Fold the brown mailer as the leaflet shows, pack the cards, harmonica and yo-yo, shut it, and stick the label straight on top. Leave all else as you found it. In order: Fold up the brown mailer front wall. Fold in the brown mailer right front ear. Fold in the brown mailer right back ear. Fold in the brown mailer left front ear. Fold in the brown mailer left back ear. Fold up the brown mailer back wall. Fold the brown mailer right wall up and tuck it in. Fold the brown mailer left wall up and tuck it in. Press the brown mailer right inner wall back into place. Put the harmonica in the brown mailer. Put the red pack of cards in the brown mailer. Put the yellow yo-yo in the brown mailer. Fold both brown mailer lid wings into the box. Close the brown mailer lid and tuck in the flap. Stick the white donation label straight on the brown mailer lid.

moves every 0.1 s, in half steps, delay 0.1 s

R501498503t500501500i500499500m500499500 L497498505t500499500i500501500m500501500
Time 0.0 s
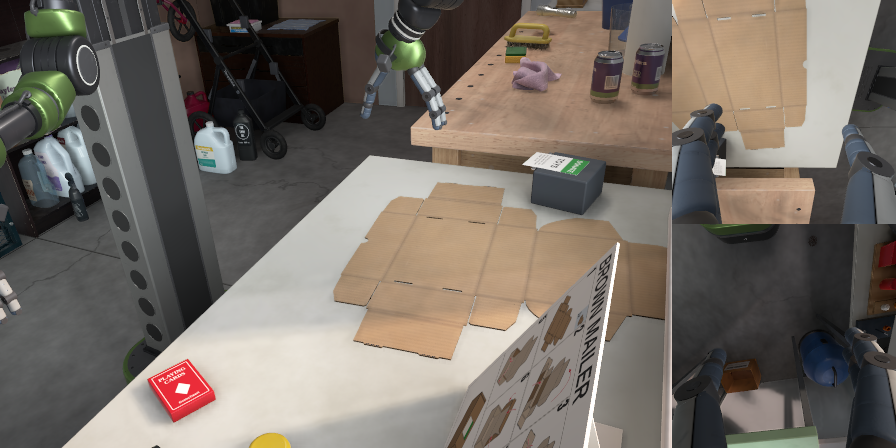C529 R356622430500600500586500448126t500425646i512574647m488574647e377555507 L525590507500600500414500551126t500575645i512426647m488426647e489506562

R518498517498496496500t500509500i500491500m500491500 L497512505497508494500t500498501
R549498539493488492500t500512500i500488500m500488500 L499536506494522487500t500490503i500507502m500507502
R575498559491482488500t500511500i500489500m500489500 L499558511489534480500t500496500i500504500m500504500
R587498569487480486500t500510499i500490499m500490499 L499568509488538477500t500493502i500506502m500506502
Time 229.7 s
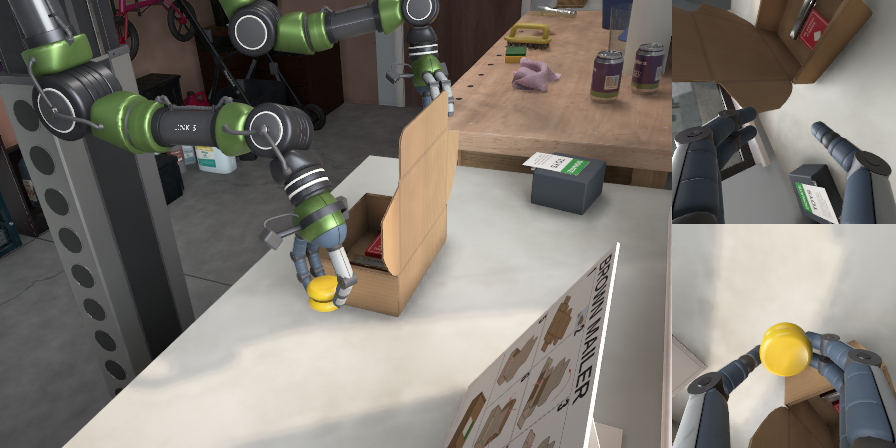C529 R491622427502600499437502578037t500474645i512528647m488527647e398561470 L545601526511561422491579561060t500539646i512462647m488462647e455558572

R544474621503474500500
R544480621502474501500
R542492620502476501500
R536520608500478503500
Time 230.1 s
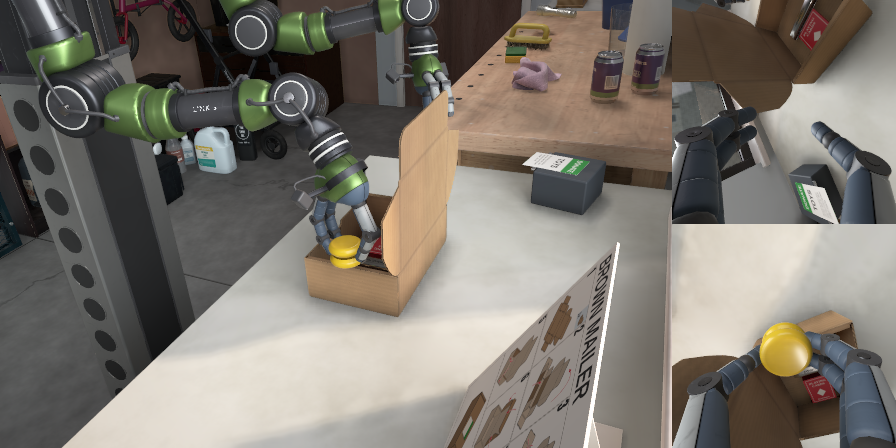C529 R499619448501600500426501567037t500474645i512528647m488527647e400560473 L545601526511561422491579561060t500539646i512462647m488462647e455558572

R531548589500482503500
R518574556
R507592528
R501596508
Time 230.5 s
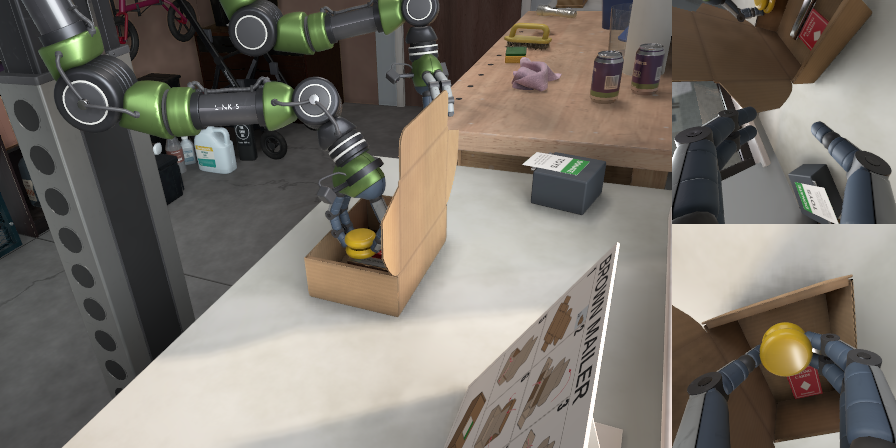C529 R504630459500600499421500561037t500474645i512528647m488527647e405560474 L545601526511561422491579561060t500539646i512462647m488462647e455558572

R499590502
R497568500
R497544500
R497522500
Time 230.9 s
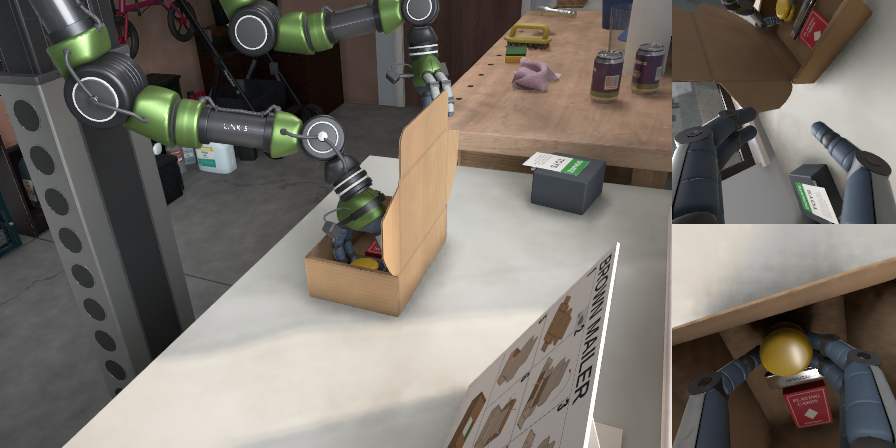C529 R504642460500600500421500561037t500474645i512528647m488527647e408559474 L545601526511561422491579561060t500539646i512462647m488462647e455558572

R497508500t500510498i500490498m500491498
Rt500503499i500497499m500497499
Rt500499500i500501500m500501500
Rt500498500i500502500m500502500
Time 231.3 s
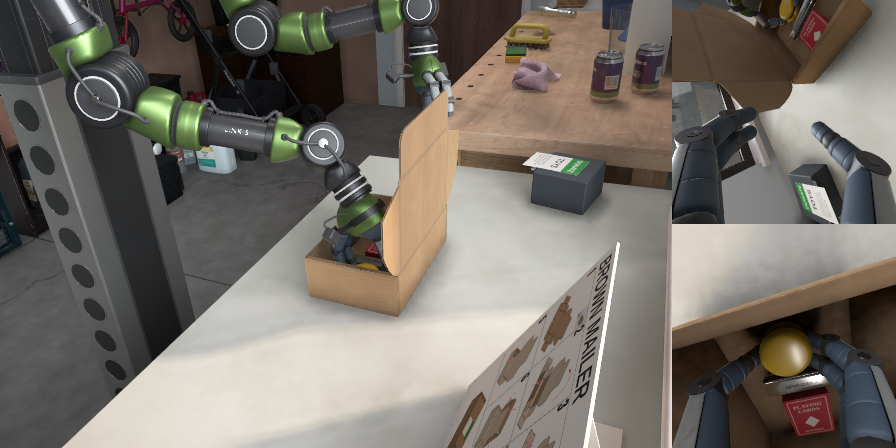C529 R504644460500600500421500561039t500472645i512529647m488527647e408559474 L545601526511561422491579561060t500539646i512462647m488462647e455558572

Rt500497500i500503500m500504500
Rt500496500i500504500m500505500
Rt500490500i500509500m500509500
Ri500506500
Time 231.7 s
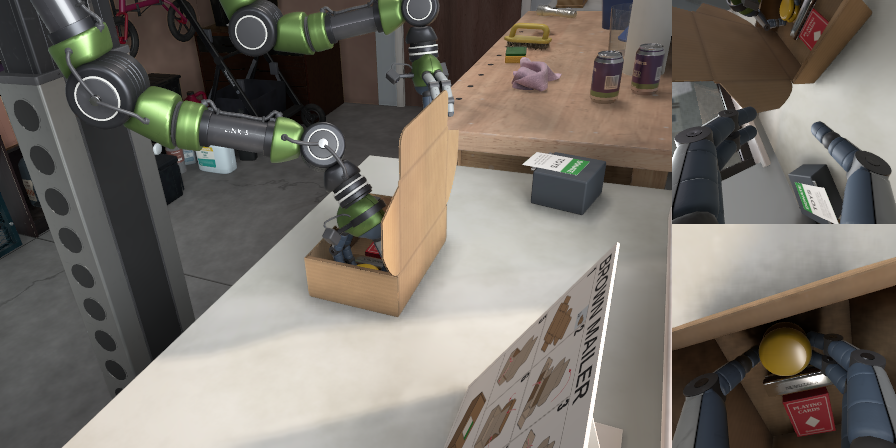C529 R504644460500600500421500561049t500467645i512534647m488533647e408559474 L545601526511561422491579561060t500539646i512462647m488462647e455558572

hold
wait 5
R497498498
hold
hold
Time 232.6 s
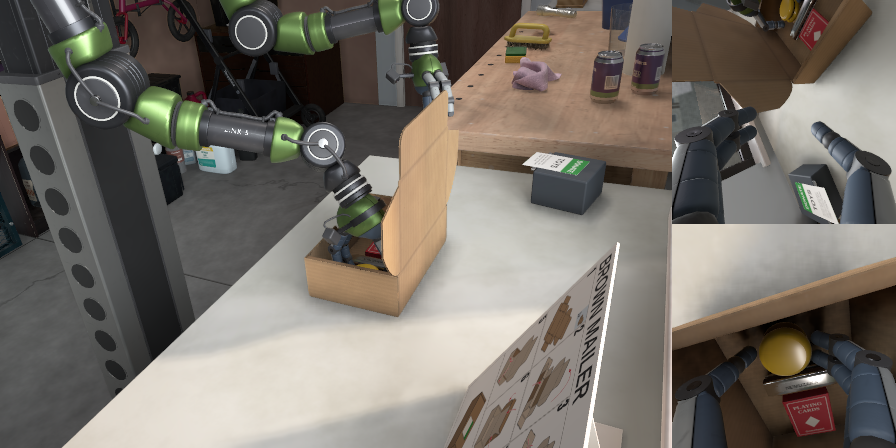C529 R504644460500600500421500561059t500461645i512537647m488537647e408559474 L545601526511561422491579561060t500539646i512462647m488462647e455558572

hold
R497484500
R497464500
R497434500
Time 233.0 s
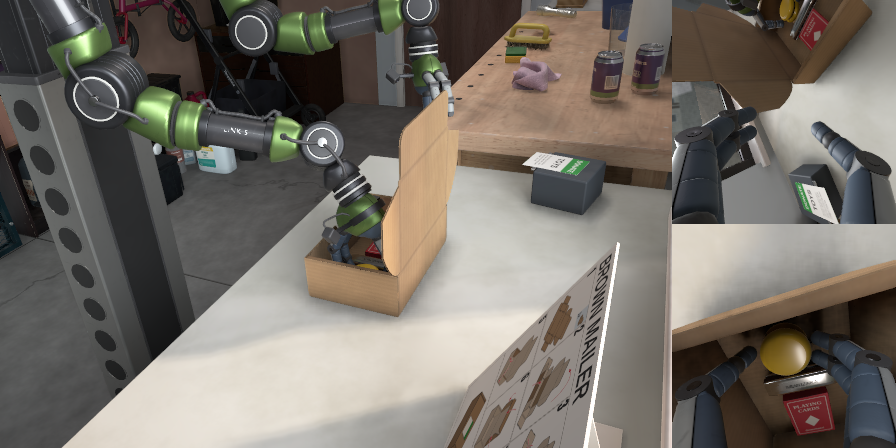C529 R504642460500600500421500561059t500461645i512537647m488537647e407559474 L545601526511561422491579561060t500539646i512462647m488462647e455558572

R497412500
R498398499
R497398500503502500500t500504501i500496500m500496500
R495426504508514499500t500512501i500489500m500489500
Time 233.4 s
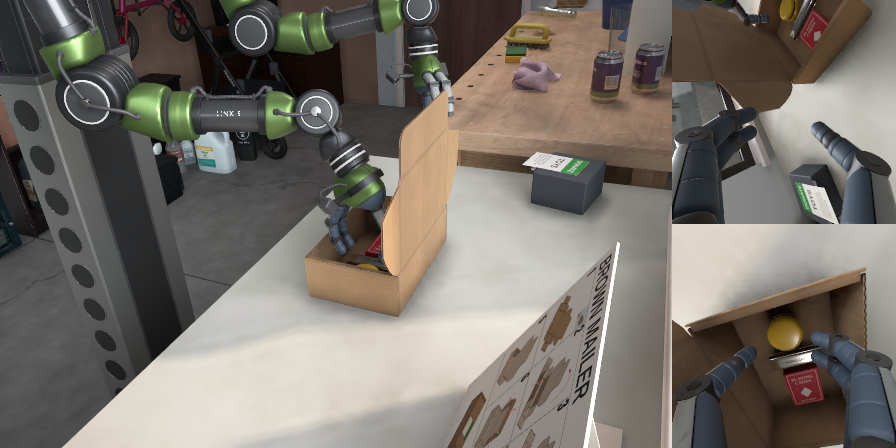C529 R503626460500600500421500561058t500462645i512537647m488537647e403560474 L545601526511561422491579561060t500539646i512462647m488462647e455558572

R492458507517526498500t500507499i500494499m500495499
R491484508522536497500t500502500i500498500m500498500
R491494508526540495500t500502500i500498500m500499500
R490496510526542495500t500513497i500490498m500490498
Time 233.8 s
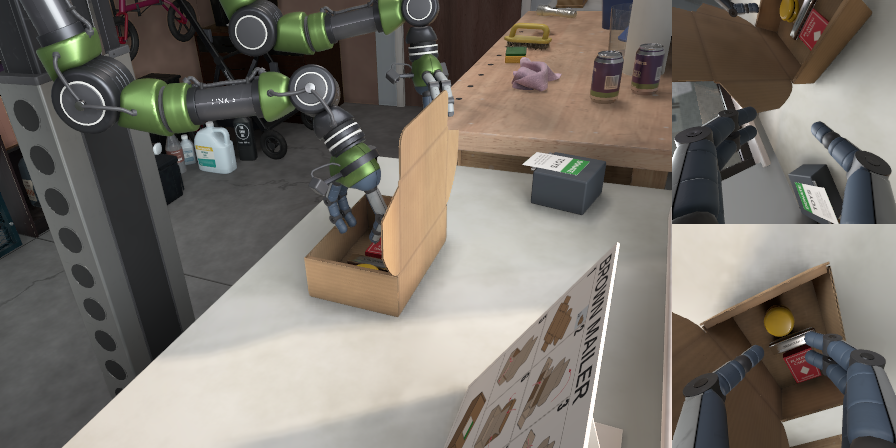C529 R503621461503599511433494574045t500469645i512531647m488531646e402560474 L545601526511561422491579561060t500539646i512462647m488462647e455558572

R489496512526542495500t500503500i500497500m500497500
R489496512526540495500t500505499i500496499m500496500
R490496510526540495500t500497501i500501501m500501501
R490496510526540495500t500498501
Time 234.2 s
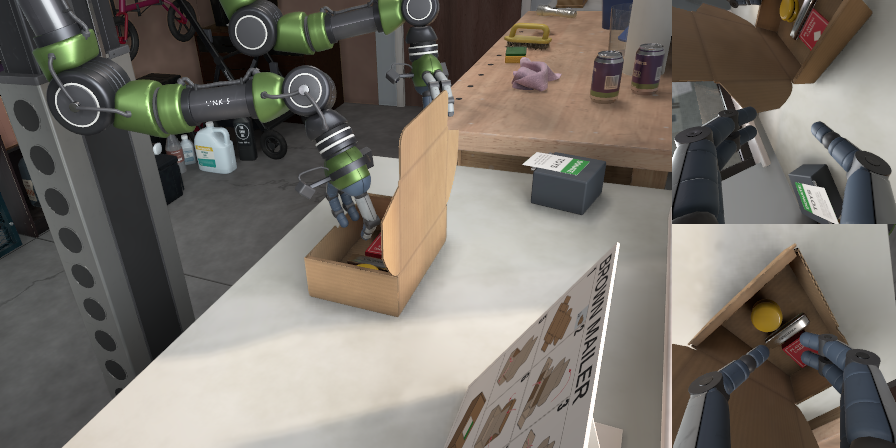C529 R501620463510597524450484585033t500475644i512525646m488526646e401560474 L545601526511561422491579561060t500539646i512462647m488462647e455558572

R490496510526540495500
R489496512526540495500
R489496512526542495500
R487498510525542497500
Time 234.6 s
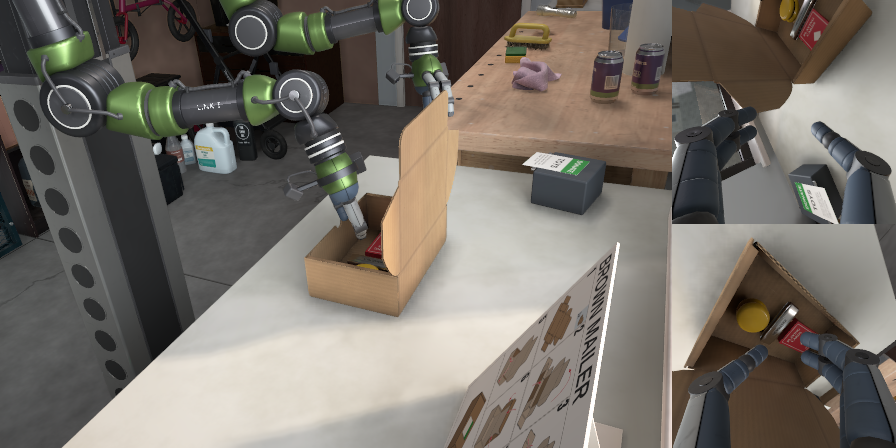C529 R500620466521591536474470592036t500473645i512526647m488526646e398561473 L545601526511561422491579561060t500539646i512462647m488462647e455558572

R489496512525540497500
R489496512526540495500
R489496512526540495500
R489498512526540495500
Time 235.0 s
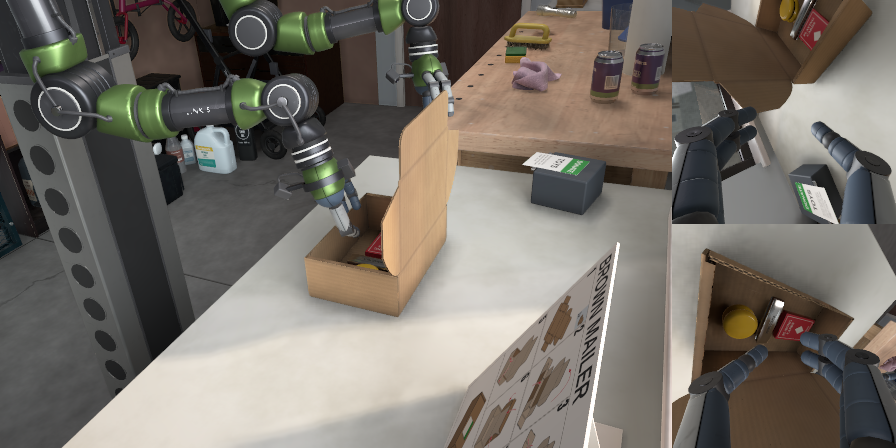C529 R499619468534584543495456590036t500473645i512526647m488526646e394561474 L545601526511561422491579561060t500539646i512462647m488462647e455558572

R489496512526540495500
R488498513526540495500
R488496513526542495500 L498498499499500502500
R488498513526542495500 L499490484490496510500
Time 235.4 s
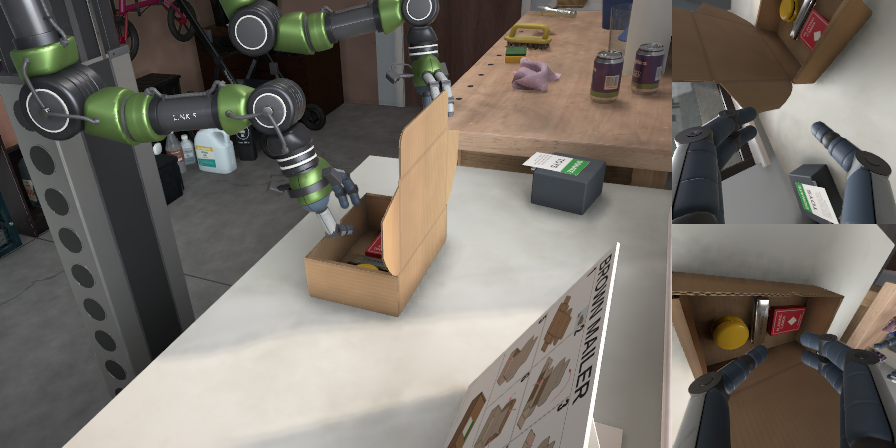C529 R497619470547576546515443581036t500473645i512526647m488526646e389562474 L545601526511561422491579561060t500539646i512462647m488462647e455558572

R488498513526540495500 L499482469481490518500
R488498513526540495500 L500476457473488525500
R489496514526540495500 L499474452471486528500
R489496514526540495500 L500474450471486528500
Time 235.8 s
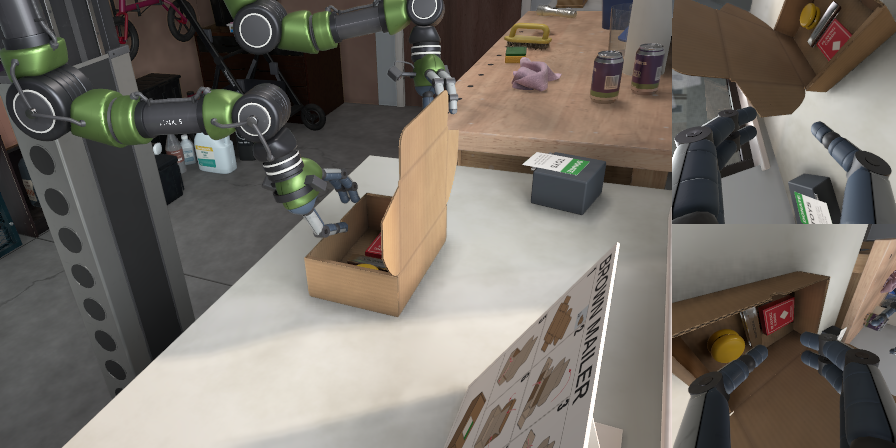C529 R496618472560567544531430565036t500473645i512526647m488526646e383562475 L545597520509552415477584549060t500539646i512462647m488462647e458557572

R489498514526540495500 L500474450471486528500
R489496514526540495500 L499474452471486528500
R489496514526542495500 L499474452471486528500
R489496514526542495500 L499472452471486528500
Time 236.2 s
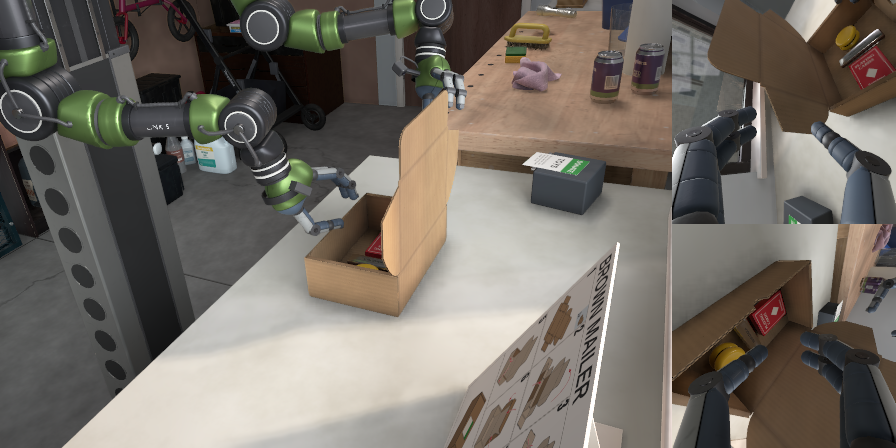C529 R495617475572559537542421544036t500473645i512526647m488526646e377562476 L545593511509538408459586532060t500539646i512462647m488462647e462555571

R488498516526540495500 L499474452471486528500
R488496516526540495500 L499474452470486530500
R489500514524538495500 L499474452468486529500
R493516510518526496500 L499474452469486527500
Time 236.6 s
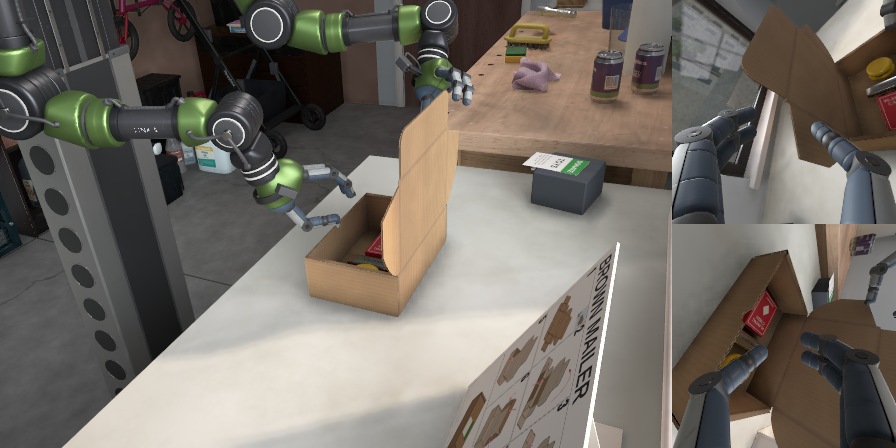C529 R494617477581552527548415521036t500473645i512526647m488526646e372561477 L546588502512523403443581513060t500539646i512462647m488462647e464554570

R494534505510514497500 L494476448472488524500
R497542500 L481486436482492511500
R497538500 L470498424492498494500
R498524499 L468506443498502476500
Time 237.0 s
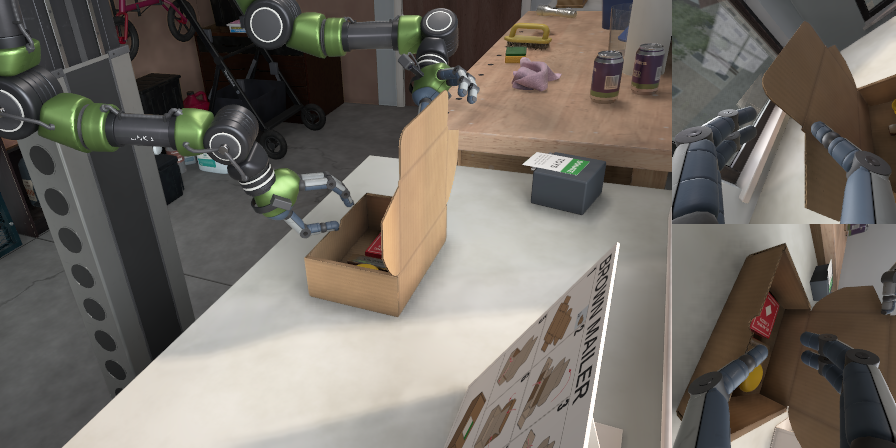C529 R493623477583550524548413514034t500475645i512526647m488526646e371561477 L544586491515513402436577500060t500539646i512462647m488462647e463555567

L478506473501504463500
Rt500494501 L486506499501502458500
Rt500491502 L492504507501502456500
Rt500490502 L493504510503502457500
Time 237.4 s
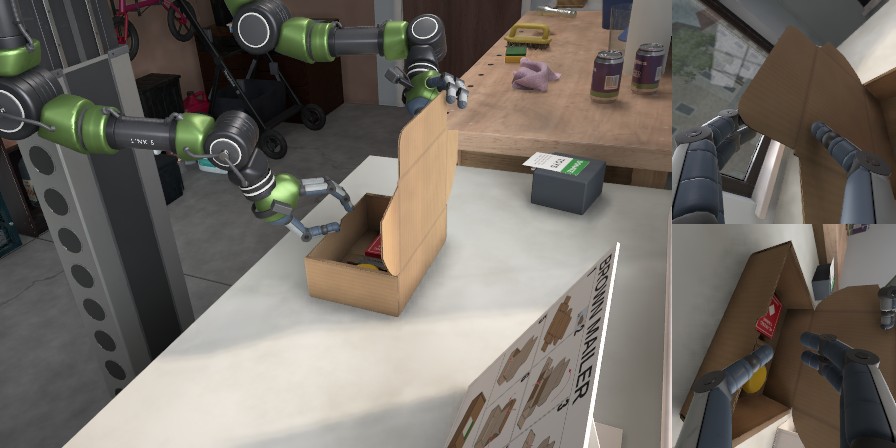C529 R493624477583550524548413514029t500480644i512526647m488526646e372561477 L541586488516510402452588501060t500539646i512462647m488462647e459556567

R499506502t500488502 L496504509501502458500
Rt500487503 L495502506502502471500
Rt500486503 Li500501500
Rt500486503 Lt500499500i500502500
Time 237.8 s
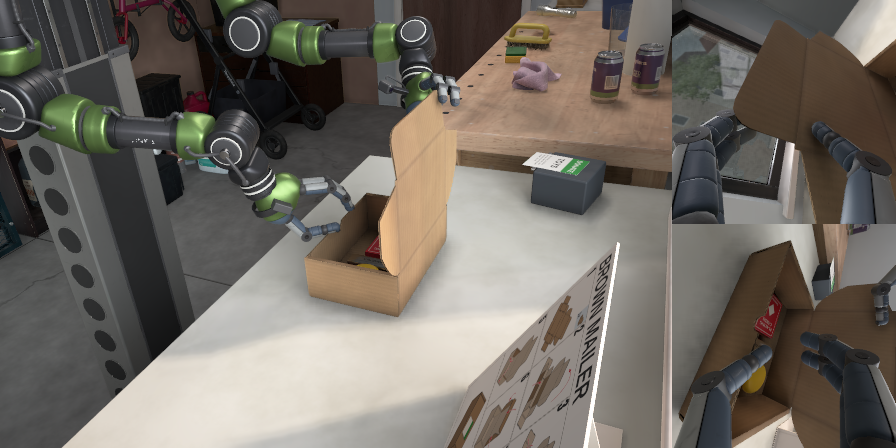C529 R493623477583550524548413514031t500478644i512526647m488526646e372561477 L540587490516507402472596503062t500540646i512460647m488462647e454558569

Rt500486502
Rt500485502 Li500503500
Rt500484502
Rt500484502 L499500502500500490500t500498499
Rt500483502 L498502503500500477500i500504499
L495504506501502463500
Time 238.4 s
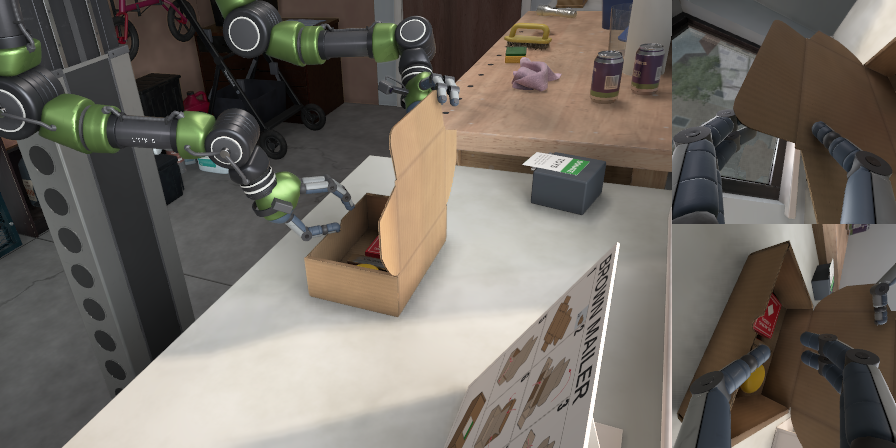C529 R493623477583550524548413514033t500476645i512526647m488526646e372561477 L540587490516507402474596503062t500540645i512460647m488462647e453558569

Rt500483502 L496504509501502456500t500498500
Rt500483502 L496504509501502453500t500498500
Rt500482502 L497504508501502453500i500504500
L497506508501500453500i500504500
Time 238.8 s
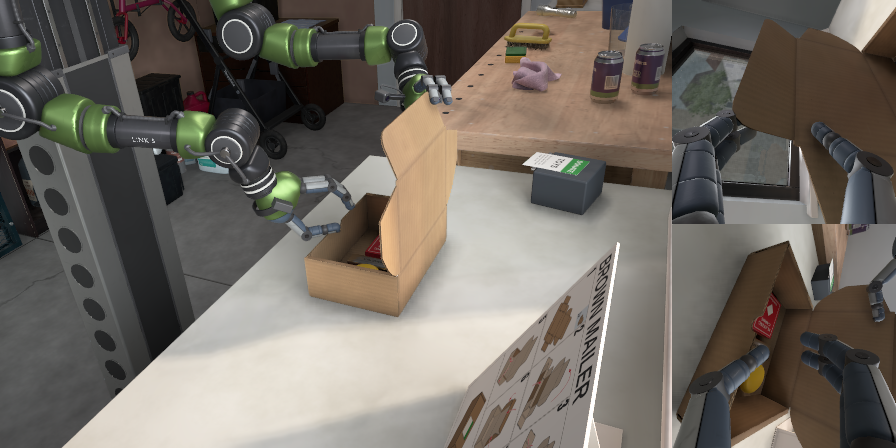C529 R493623477583550524548413514034t500475645i512526647m488526646e372561477 L539588491516504401496600503060t500539645i512461646m488462647e448560570

Rt500481502 L494512508501500453500
L493516510498498453500
L491522508497498455500t500501501i500503500
Rt500481502 L492524511497498455500
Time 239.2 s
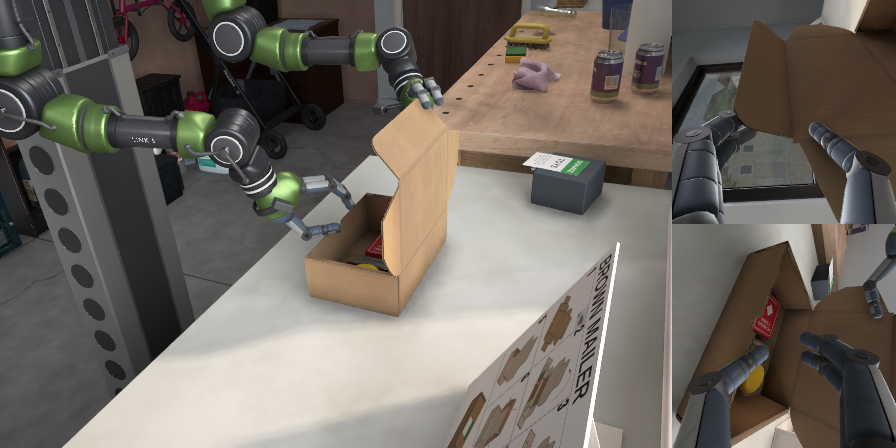C529 R493623477584550524548413514035t500474645i512526647m488526646e372561477 L538589493515499401522598503057t500536645i512462646m488462647e443561572

L490524510497498455500t500504501
Rt500481502 L492544507495498466500t500506501i500504500
Rt500480502 L494576501491498488500t500508501
L497586498489498504500t500509501
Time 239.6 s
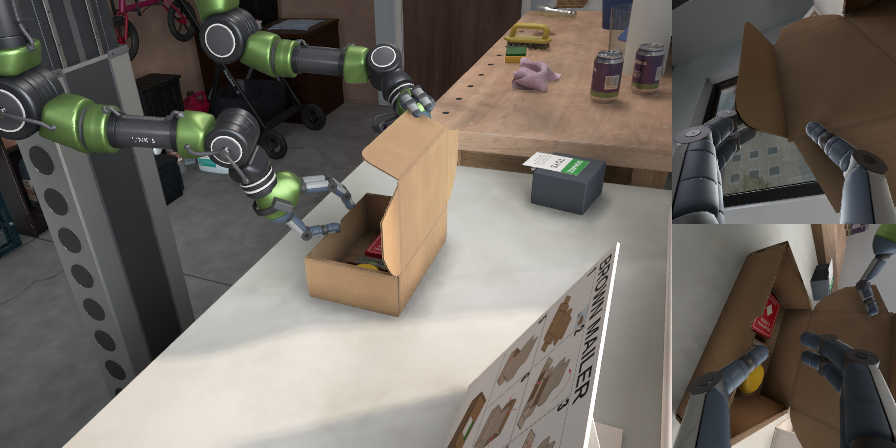C529 R493623477584549524547413514035t500474645i512526647m488526646e372561476 L536594494515493401543590500056t500534645i512460647m488462647e441561573

Rt500480502 L498564496493500510500t500508501i500507500
L501534496t500507500i500509499
hold
L502494504503500502500t500511499i500504499m500497499
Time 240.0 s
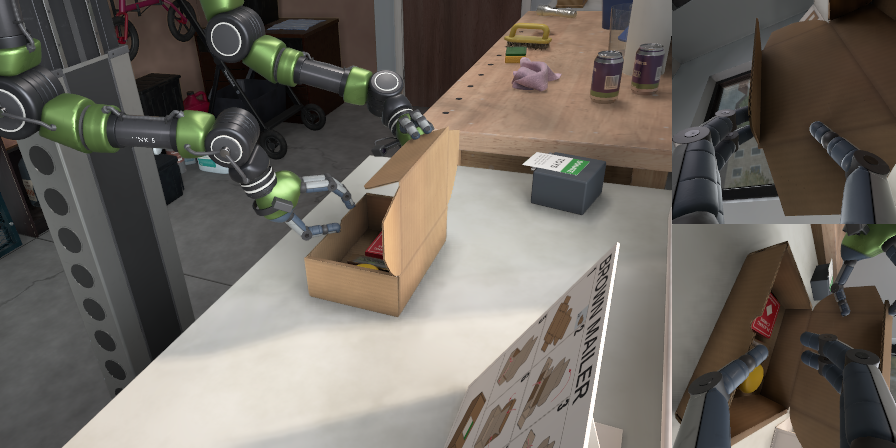C529 R494622477584550524547413514036t500473645i512526647m488526646e372561477 L536603494516489402539592496062t500539646i512459647m488460647e444560572

L509466514507500508500t500511499
Rt500480502 L516442525510500510500t500510499i500502499
L519430532512502514500m500499500
R494500501 L517442533510500520500t500498501
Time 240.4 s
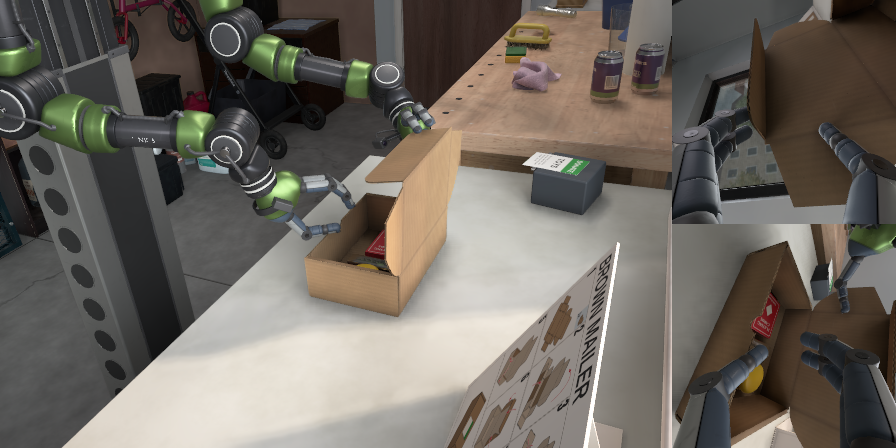C529 R494622477584550524548413514036t500473645i512526647m488526646e372561477 L537597497516494402535594500075t500550645i512459646m488457646e442561573

R494474501 L517468530504496531500t500495501i500504500m500503500
R494460488508502503500 L515494526497492540500t500486500i500508500m500510500
R495462466519510504500 L512506527493490545500t500476497i500516498m500518498
R498470446531516506500t500496500 L509510527492488547500t500469493i500522496m500524496
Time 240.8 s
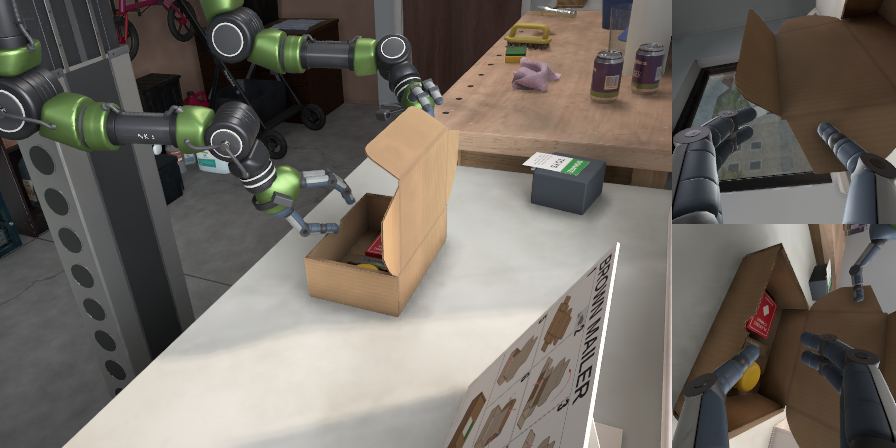C529 R493619476583550524549414512052t500457648i512526647m488526646e371561477 L541593502519499402517598503060t500541645i512465646m488463646e444561573

R500478437538518506500t500512499 L509510527495488546500t500499501i500503501m500503501
R501482433540520507500t500517498 L512510524495488546500t500501502i500499502m500500502
R501486433541520509500t500515498 L513510522495488546500t500498501i500501501m500501501
R503486432538520509500 L510512520495488546500t500483496i500511498m500512498
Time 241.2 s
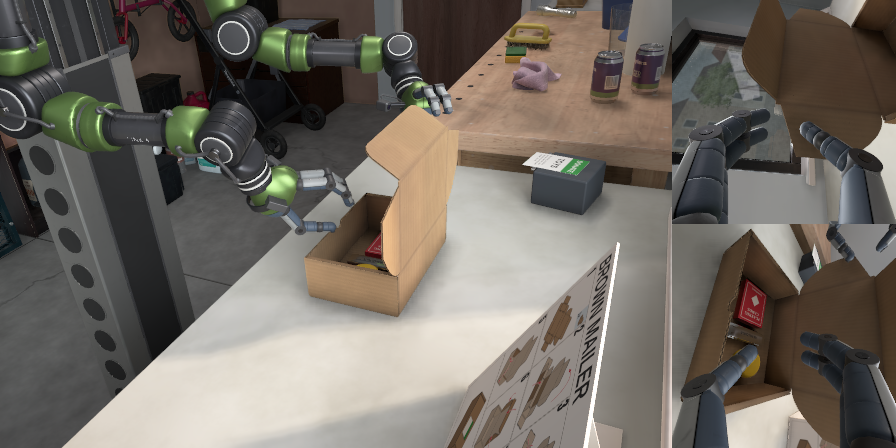C529 R493615467584548526552415491044t500465647i512526647m488526646e375561478 L543594506526502403493600500037t500529645i512475646m488474646e446560573

R502486434538520509500 L507510518495488546500t500499500i500501500m500501500
R503486432538520509500 L506508515495488546500t500506502i500495501m500496501
R503486432540520510500 L506506515495488546500
R503486432540520510500 L506506512495488546500
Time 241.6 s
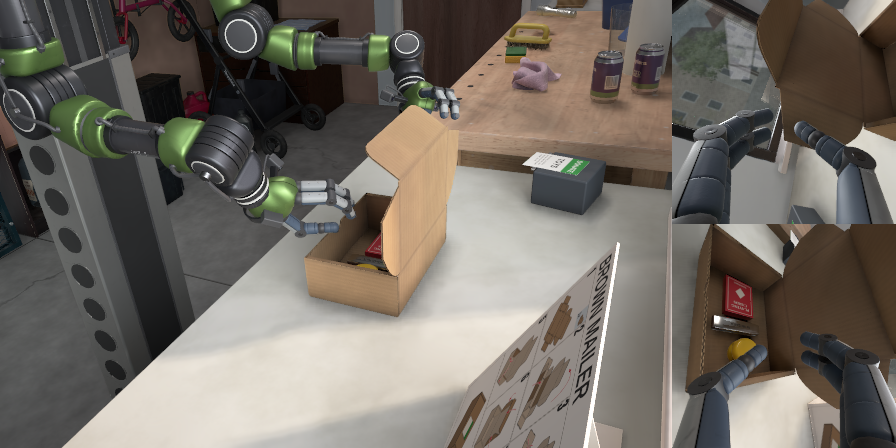C529 R494613454584547527554425462037t500472646i512526647m488526646e384562475 L545597509532507406462592494031t500525645i512477646m488476646e450559574

R505486434538522509500 L506506512495488546500
R506486432538522509500 L507506510495488546500
R506488432538522509500 L507506510495486546500
R506488432538520509500 L504506511495486546500
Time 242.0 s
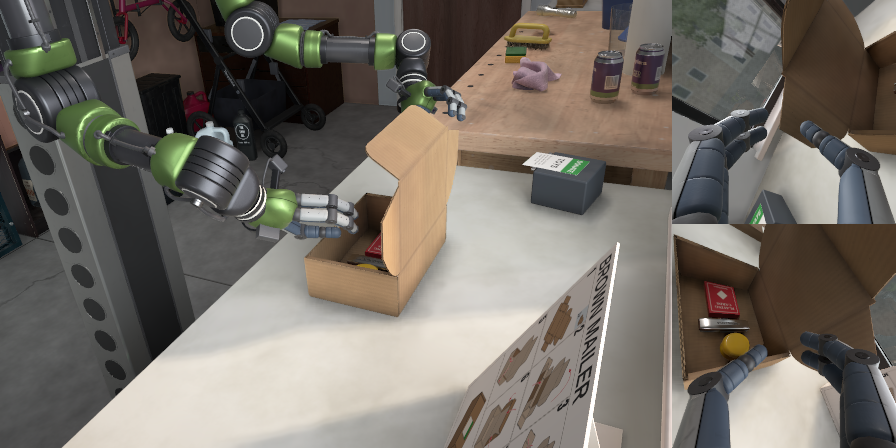C529 R495611444585545527552437442037t500472646i512526647m488526646e389562471 L546598511536513408442581489035t500527645i512474646m488474646e452559574

R507488435538520509500 L504506511495488546500
R509486434538520509500 L506506512495488546500
R511486436540522510500 L507506510497488548500
R517484438540520510500 L507506510498488546500
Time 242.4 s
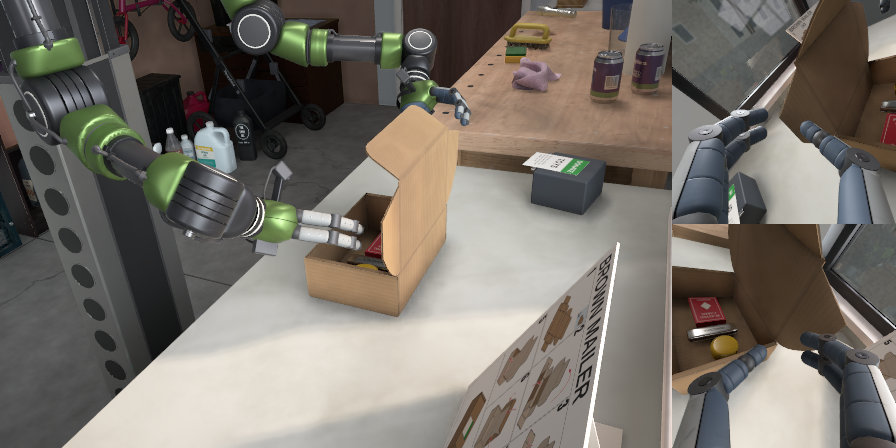C529 R497608431586544527546458421037t500472646i512526647m488526646e398560461 L548600513538522410421558481036t500527645i512474646m488474646e457557574

R525484441540520507500 L507506510496488545500
R532482444540520507500 L509508512495488546500
R538480446541520506500 L514510511495486546500
R533482457534516505500 L522512511497488548500
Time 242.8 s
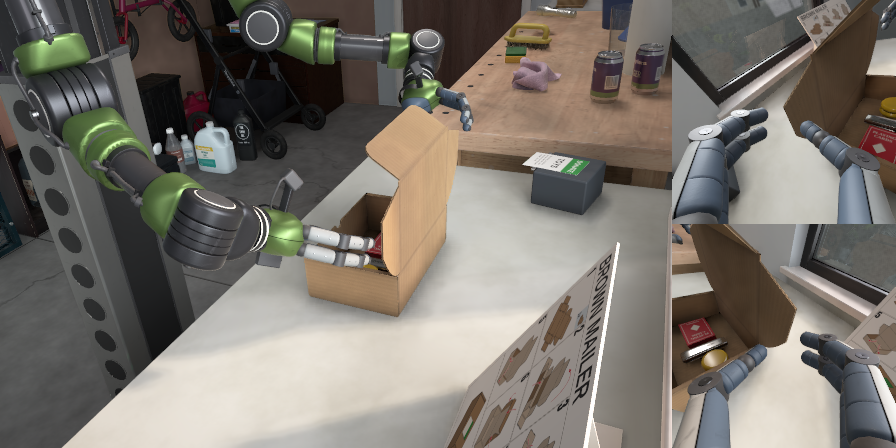C529 R502606421587541527537481409037t500472646i512526647m488526646e405556451 L550601515537531413410534473036t500527645i512474646m488474646e462556574

R519488474 L524514511497488548500
L523512510498492539500
hold
L504502505500498510500
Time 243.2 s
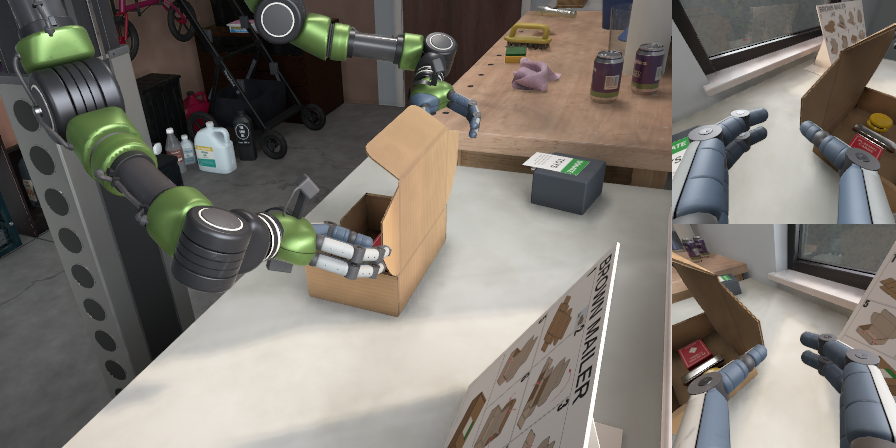C529 R506604416588540527532493406037t500472646i512526647m488526646e408554447 L554604516534539414406509467036t500527645i512474646m488474646e470552574

hold
hold
hold
hold
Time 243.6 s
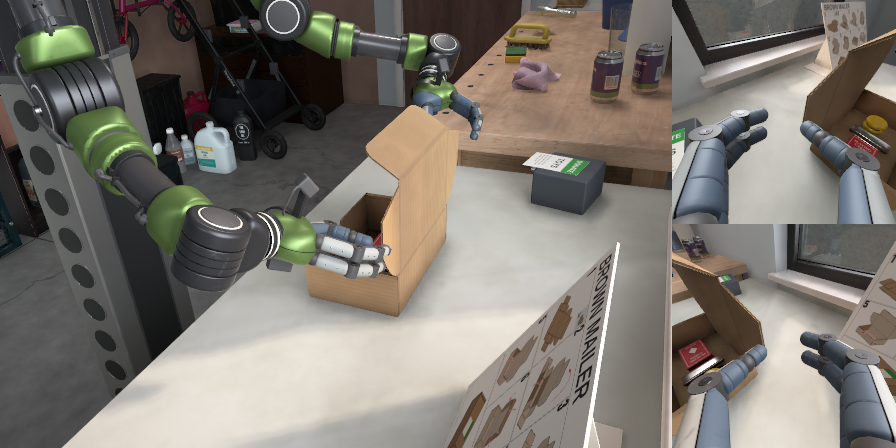C529 R505604416588540527532493406037t500472646i512526647m488526646e408554447 L554604517533540414406507467036t500527645i512474646m488474646e470552574

hold
L497498500
R500500503
hold
hold
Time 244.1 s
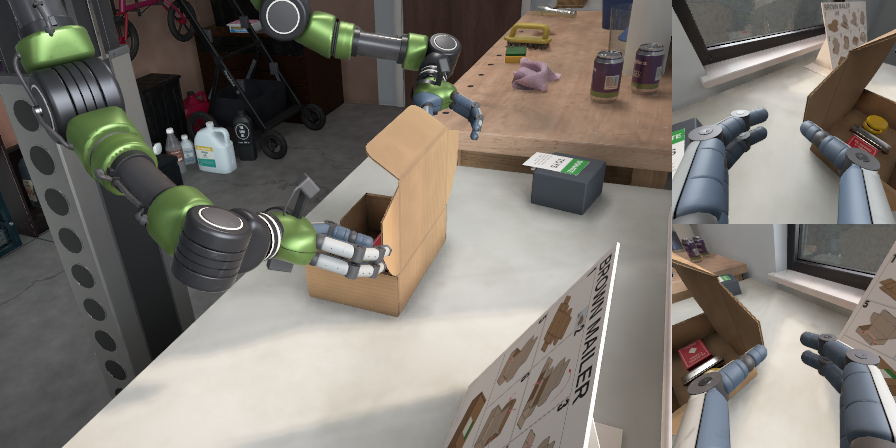C529 R506604416588540527532493406037t500472646i512526647m488526646e408554447 L554604517533540415406507467036t500527645i512474646m488474646e470552574

hold
R510498533 L483498470
R522498564500502500500t500504500i500496500m500496500 L469498439t500496500i500503500m500504500
R528498582t500505500i500495500 L458498423498502499500t500495500i500504500m500505500
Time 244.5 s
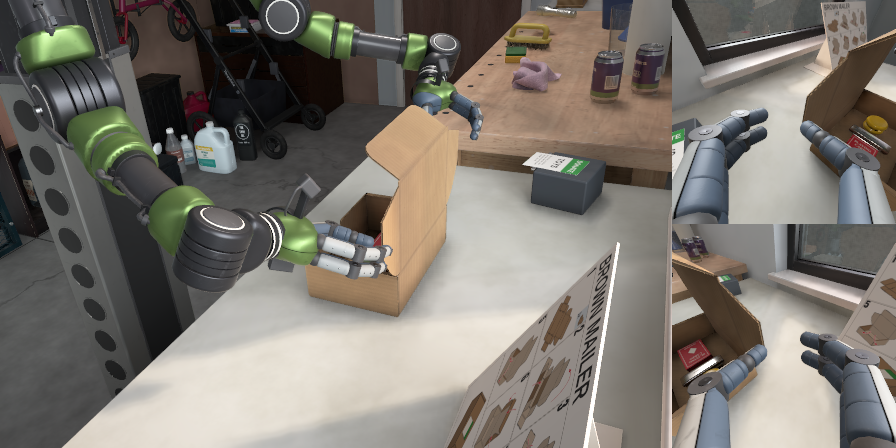C529 R506604417588540527532493406037t500472646i512526647m488526646e408554448 L554604516533540415406507467036t500527645i512474646m488474646e470552574

R526498575t500505500i500495500m500496500 L460500430i500504500
R517496553500504500500t500505500i500495500m500496500 L468498453501498498500t500495500i500504500m500505500
R506498532499508502500t500505500i500495500m500496500 L477498475504492501500t500495500i500504500m500505500
R496498519498510506500t500505500i500495500m500496500 L482496491508490503500i500504500m500505500
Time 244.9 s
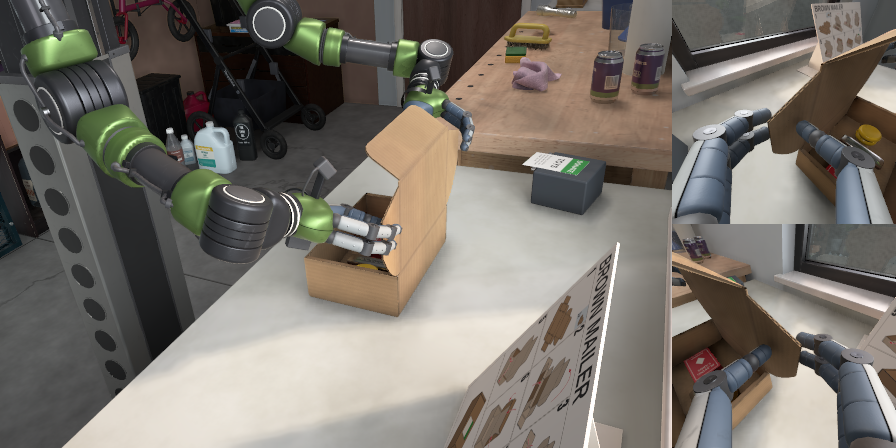C529 R511604430588540525530493405024t500479646i512520647m488521646e405558456 L547604503534540415406508466024t500521645i512479646m488480646e462555570

R489498514498512509500t500505500i500495500m500496500 L483498500509488504500t500495500i500504500m500505500
R486496512497512510500t500505500i500495500m500496500 L483496502509488504500t500496500i500504500m500505500
R486496512497512510500t500505500i500495500m500495500 L482496504509488504500t500495500i500504500m500500499
R489496512497512510500t500505500i500495500m500501500 L482496504509490504500t500495500i500504500m500499500
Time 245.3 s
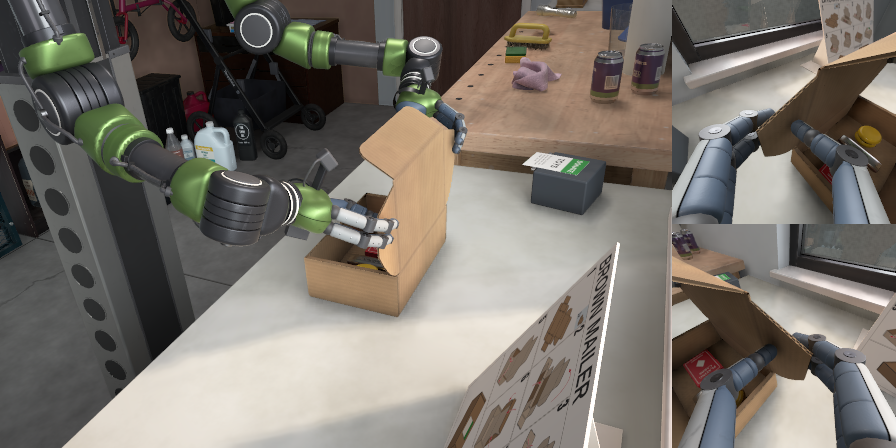C529 R510604433587545518524493403014t500485646i512514647m488517647e400559461 L545604503539545420409507460014t500515645i512484646m488484647e456558571

R490496513497510510500t500501500i500495500m500501500 L483496502509490504500t500495500i500504500
R490496513498508509500i500495500 L484498501509490504500t500501500i500504500
R490496513500508507500t500503499i500498499m500496499 L486496499508492503500i500504500
R490498513499506504500t500510496i500495497m500491497 L486498499504494501500i500504500
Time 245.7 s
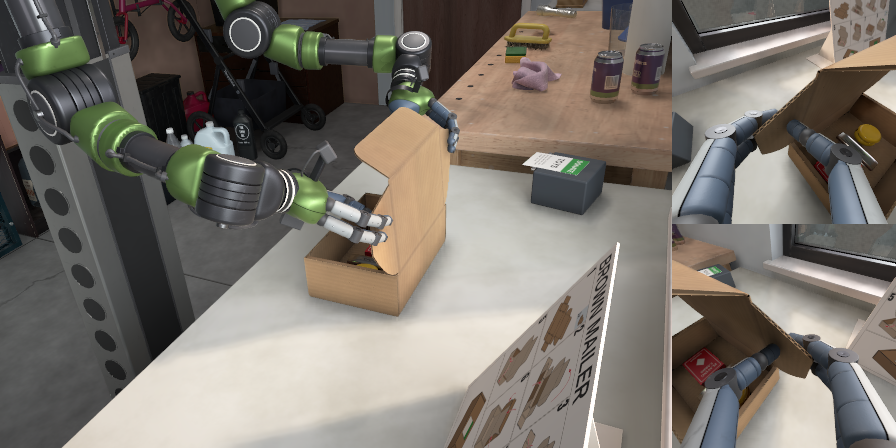C529 R509604434585550513519493402011t500487646i512510647m488519647e398560463 L542604503541550424411507456011t500512646i512488646m488481647e452559571

R492498511500506503500t500515493i500492495m500486495 L486498499502494501500i500504500
Rt500514493i500492496m500485494 Li500504500
R498498503t500513493i500492496m500484494 Li500499500
Rt500512494i500492497m500486495 Lt500493497i500504498m500507497
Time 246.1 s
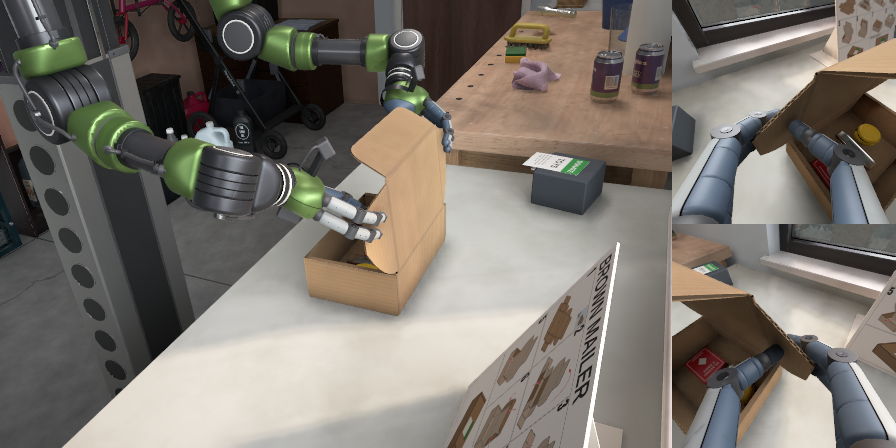C529 R507604436585552510516493402003t500492644i512507645m488516646e396561466 L541604503544552427412507453011t500514645i512492647m488481647e448560572

Lt500487495i500509496m500512496
Lt500484492i500512494m500515494
Lt500488494i500510495m500514495
Lt500488494i500510495
